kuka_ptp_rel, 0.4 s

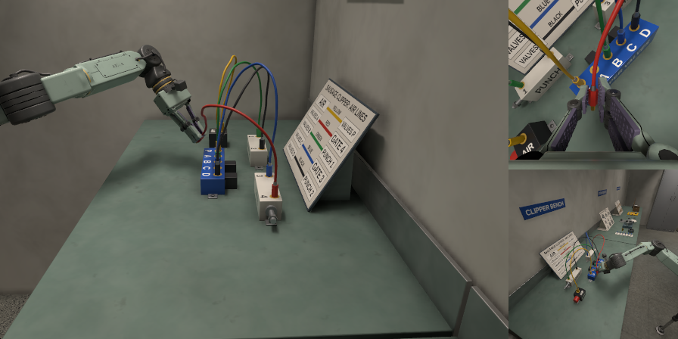R joints 36 109 -84 94 70 -91 -71, 870 55 101, 58 -28 -77, -68 -68 -27, 14. Torso joints 569. Base. Camera 934 -1074 452, 8 92 -38, 100 -8 2

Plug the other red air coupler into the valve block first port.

PTP_REL {A1 6.94, A2 -0.76, A3 -6.01, A4 13.80, A5 -25.42, A6 7.32, A7 -0.16}
GRIP(0.4)
